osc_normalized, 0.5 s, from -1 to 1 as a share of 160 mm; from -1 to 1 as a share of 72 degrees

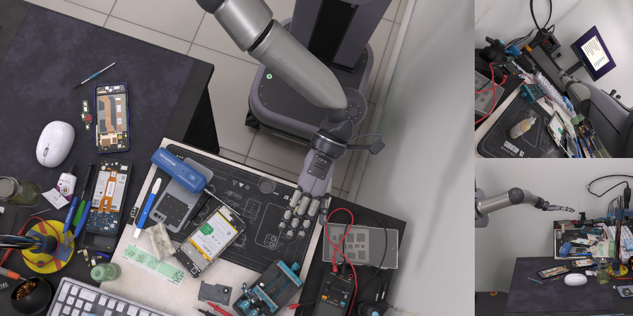R 577 62 109, 44 -4 -90, 89 -8 44, 25, tips 47 87 63, 22 121 81, 4 129 86, -15 122 82. Camera 718 -20 912, -22 -9 -97, -35 94 -1

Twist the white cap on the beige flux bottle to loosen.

[0.005, 0.022, -0.397, -0.005, 0.003, -0.283, 0.40, 0.000, 0.000, 0.000, 0.000, 0.000, 0.000, 0.000, 0.000, 0.000, 0.000, 0.000, 0.000]
